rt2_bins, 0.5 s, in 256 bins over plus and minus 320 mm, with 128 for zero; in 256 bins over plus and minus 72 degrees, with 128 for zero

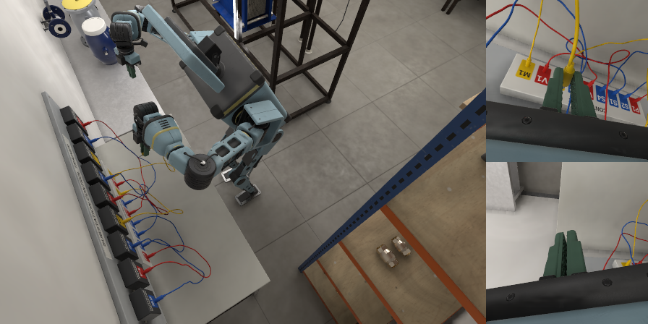R 394 -284 1143, 15 6 -99, -36 93 0, 3. L 497 89 1084, 36 8 -93, -22 98 0, 12. Base. Camera 444 823 2128, -23 -41 -88, -86 50 -1

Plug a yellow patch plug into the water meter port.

0 128 128 128 128 128 128 240 164 110 130 128 128 111 255 128 128 128
